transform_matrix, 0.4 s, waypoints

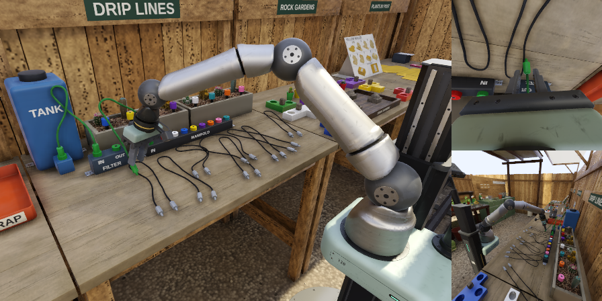R 409 -583 56, 21 -28 -94, 93 34 11, 26. Camera 695 148 495, -58 -66 -48, -75 66 2
matrix: -0.287 0.934 0.211 0.409 0.899 0.339 -0.277 -0.583 -0.330 0.110 -0.938 0.056; gripper: 0.026

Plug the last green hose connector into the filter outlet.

matrix: -0.286 0.934 0.214 0.417 0.892 0.341 -0.296 -0.594 -0.349 0.106 -0.931 0.026
